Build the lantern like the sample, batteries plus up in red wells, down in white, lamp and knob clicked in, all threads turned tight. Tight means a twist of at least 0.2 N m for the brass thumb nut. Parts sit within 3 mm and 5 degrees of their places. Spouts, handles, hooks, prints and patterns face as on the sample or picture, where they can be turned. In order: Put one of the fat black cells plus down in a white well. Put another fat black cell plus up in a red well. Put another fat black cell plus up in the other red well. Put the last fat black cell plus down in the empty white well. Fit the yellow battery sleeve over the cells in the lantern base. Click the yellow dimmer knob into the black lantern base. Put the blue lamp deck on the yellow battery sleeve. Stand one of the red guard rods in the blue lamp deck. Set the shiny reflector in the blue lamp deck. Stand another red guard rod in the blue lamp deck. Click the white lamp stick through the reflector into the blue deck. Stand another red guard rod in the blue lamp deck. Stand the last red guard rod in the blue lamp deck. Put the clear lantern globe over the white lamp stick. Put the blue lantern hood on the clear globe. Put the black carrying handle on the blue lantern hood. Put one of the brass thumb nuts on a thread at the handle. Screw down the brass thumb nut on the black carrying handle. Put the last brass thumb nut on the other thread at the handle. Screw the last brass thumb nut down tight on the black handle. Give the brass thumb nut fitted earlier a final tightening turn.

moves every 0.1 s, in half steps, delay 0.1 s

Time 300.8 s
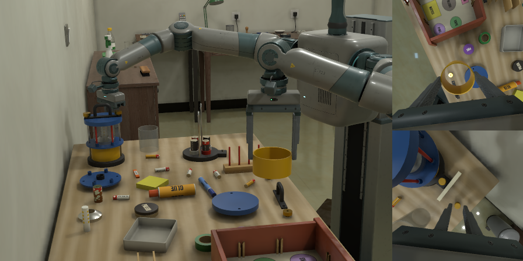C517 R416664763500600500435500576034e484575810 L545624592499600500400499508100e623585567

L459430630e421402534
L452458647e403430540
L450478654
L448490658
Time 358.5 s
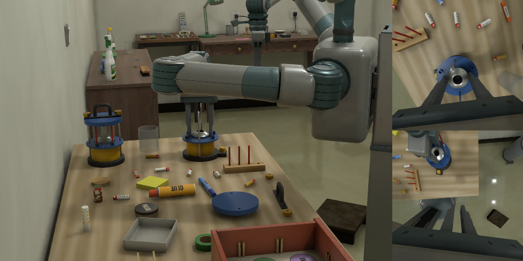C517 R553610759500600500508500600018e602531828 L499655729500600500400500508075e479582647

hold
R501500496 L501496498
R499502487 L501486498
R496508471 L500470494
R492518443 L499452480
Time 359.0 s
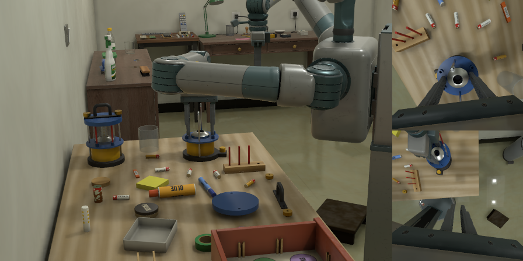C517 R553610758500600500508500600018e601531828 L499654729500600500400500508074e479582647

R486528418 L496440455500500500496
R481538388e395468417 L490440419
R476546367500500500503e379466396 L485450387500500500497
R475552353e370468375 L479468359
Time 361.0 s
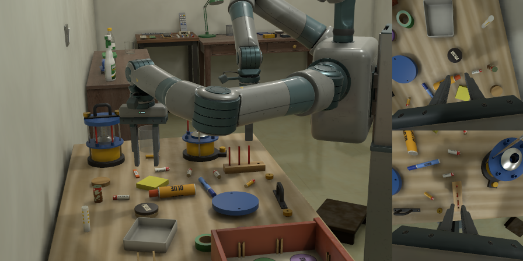C517 R539646690500600500508500600021e543531760 L459643623501600501400501509041e510584557

L392498373497500501497e500500500
L387498375e486492514
L385498381497500503497
L389506391
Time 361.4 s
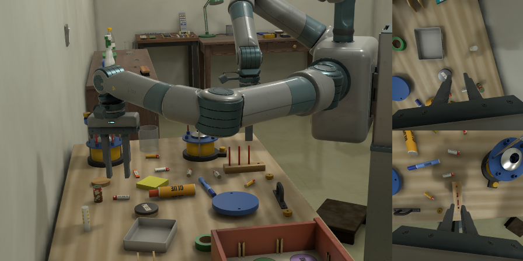C517 R539646690500600500508500600021e543531760 L441643603501600501400501509035e511585555

L401516406
L423530428
L444536451
L467534475
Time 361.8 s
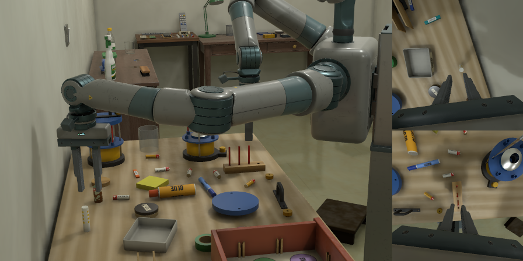C517 R539646690500600500508500600021e544531760 L425646588501600501400501509035e506585560

L484528492
hold
L501506503
hold
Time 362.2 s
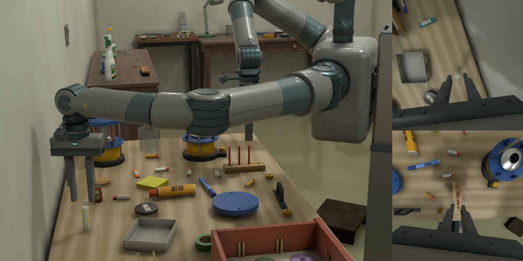C517 R539646690500600500508500600021e544531760 L422651585500600500400500509035e504586562

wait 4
R503500503 L503496503
hold
hold
R503498503 L503496503
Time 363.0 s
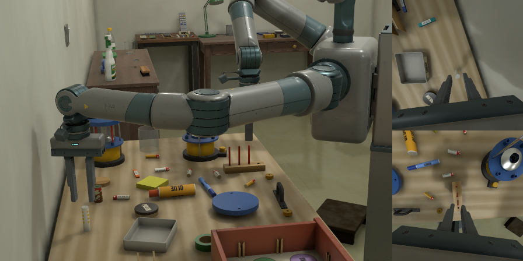C517 R539646690500600500508500600021e544531760 L422651586500600500400500509035e504587562

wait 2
R504500501
R504512501e495504492
R504526501
R504540501
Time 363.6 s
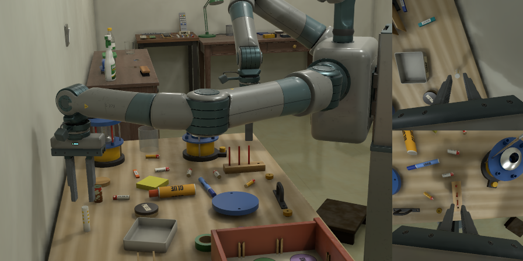C517 R539646690500600500508500600021e544531760 L422651586500600500400500509035e504587562

R504548501
R501546503
R501540503
R502526501
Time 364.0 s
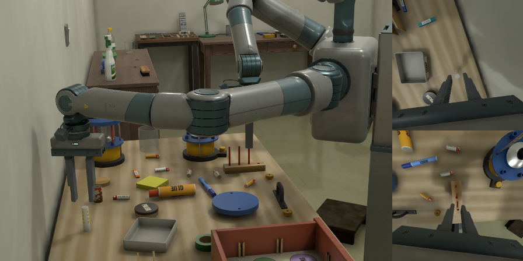C517 R539654690500600500508500600021e541534757 L422651586500600500400500509035e504587562

hold
hold
R504500501500500500480
hold
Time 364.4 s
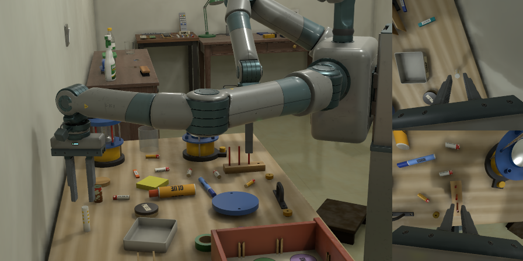C517 R539657690500600500508500600021e540536756 L422651586500600500400500509035e504586562

hold
R502498501
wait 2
R502486501
R502470501
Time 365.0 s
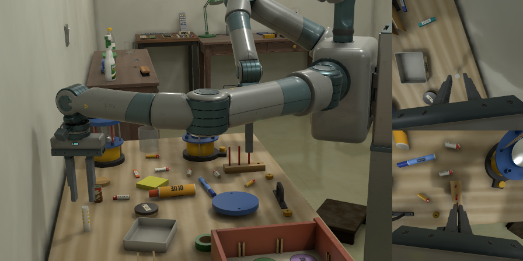C517 R539657690500600500508500600005e540536756 L422651586500600500400500509035e504586562

R501438503
R502410507
R498388523
R492380544
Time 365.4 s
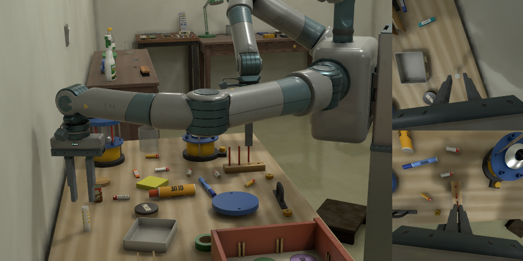C517 R539649691500600500508500600005e543532759 L422651586500600500400500509035e504586562

R480398576
R464422606500500500500
R440454625e543512623
R418474629e534528614
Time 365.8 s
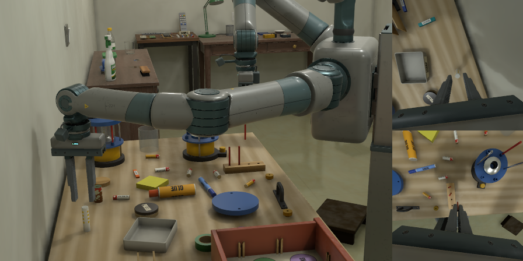C517 R536632700500600500508500600005e551526775 L422651586500600500400500509035e504586562

R394486616e516540587
R374490595e497546559
R357490567e475548520
R345492541e457548488
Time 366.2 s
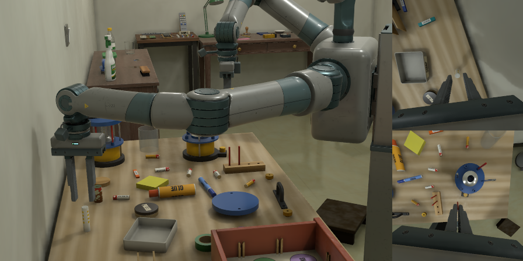C517 R521629719500600499508501600005e556531791 L422651586500600500400500509035e504587562

R350498518
R363508501
R394522492
R426532491
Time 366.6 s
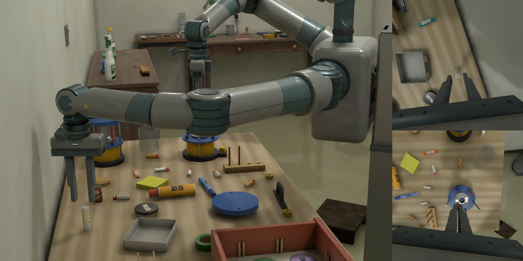C517 R497628725501600500508500600005e549539789 L422651586500600500400500509035e505587562

R460534493
R482528495
hold
R501508498
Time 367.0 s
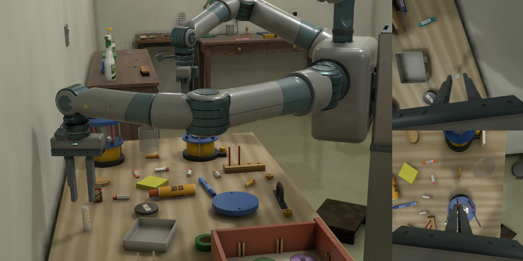C517 R487634724500600500508500600005e543544785 L422651586500600500400500509035e505586562

hold
hold
hold
hold
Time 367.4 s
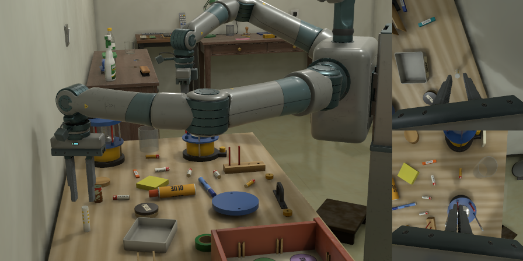C517 R487635724500600500508500600005e543545784 L422651586500600500400500509035e505587562

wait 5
R504500501
R504504501
R506508502
R506510502
R504510501
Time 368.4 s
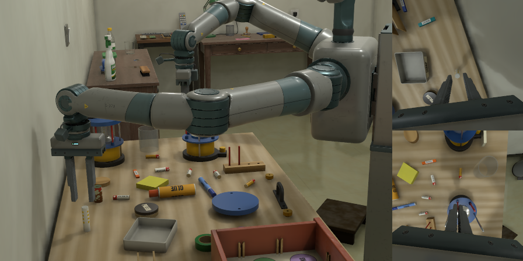C517 R487636724500600500508500600005e543545784 L422651586500600500400500509035e505587562

R504512501
R504512500
R504512500
R502512501
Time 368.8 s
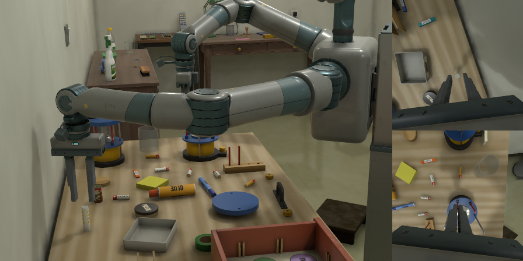C517 R487638724500600500508500600005e542546785 L422651586500600500400500509035e505587562

R502512501
R502512501
R502512501
R504510501
